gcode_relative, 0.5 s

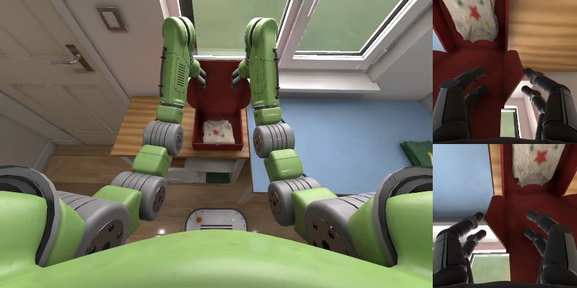R 657 -130 276, 26 0 -97, 1 100 0, 73, tips 19 -44 146, 18 46 147, -18 45 147, -18 -44 147. L 664 108 276, 26 -1 -96, 4 100 1, 64, tips 19 40 147, 18 -40 147, -18 -40 147, -18 41 147. Base. Head 0 62. Camera 100 0 775, 47 0 -88, 0 -100 0

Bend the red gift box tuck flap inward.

T1 G91 G1 X-11.3 Y-2.1 Z36.6 A-1.1 B-0.1 C3.9 S55.9
T1 M100 (thumb) 0.0 8.2 0.0
T1 M100 (index) 0.0 -7.5 0.0
T1 M100 (middle) 0.0 -7.5 0.0
T1 M100 (ring) 0.0 7.5 0.0
T2 G91 G1 X-13.2 Y-0.4 Z39.6 A1.8 B-0.1 C-4.4 S27.2
T2 M100 (thumb) 0.0 -8.1 -2.3
T2 M100 (index) 0.0 14.7 -3.1
T2 M100 (middle) 0.0 14.7 -3.1
T2 M100 (ring) 0.0 -15.2 -3.1
